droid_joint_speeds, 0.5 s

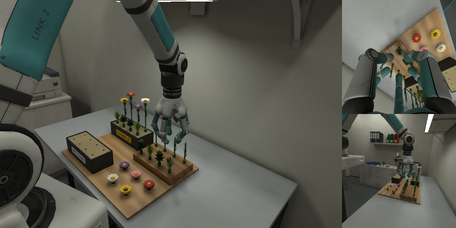R joints 2 27 108 -1 45 -74, 571 -18 202, 0 -1 -100, 30 95 -1, 46, tips 0 -32 145, 29 -10 145, 18 25 145, -18 25 145, -29 -9 145. Torso joints 748. Camera -31 -311 589, 82 40 -41, 46 -89 4

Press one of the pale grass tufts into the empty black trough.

[0.00, 0.14, 0.00, 0.01, -0.12, 0.00, 0.67, 0.000, 0.000, 0.000, 0.000, 0.000, 0.000, 0.000, 0.000, 0.000, 0.000, 0.000, 0.000, 0.000, 0.000, 0.000, 0.000]
